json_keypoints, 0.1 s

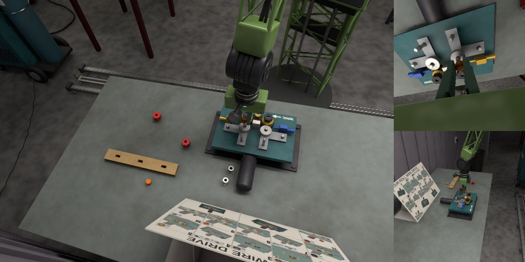R 803 164 954, 0 0 -100, 45 -89 0, 17. Base. Camera 1200 422 1648, -34 -42 -84, -67 73 -10
{"arm": {"points": [802.9, 164.1, 1073.6, 794.6, 180.4, 953.6, 811.0, 147.7, 953.6]}, "base": [0.0, 0.0, 0.000]}

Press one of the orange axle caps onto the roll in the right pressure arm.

{"arm": {"points": [802.3, 166.3, 1072.3, 796.0, 178.6, 952.3, 808.2, 154.3, 952.2]}, "base": [-0.1, 0.2, 0.000]}
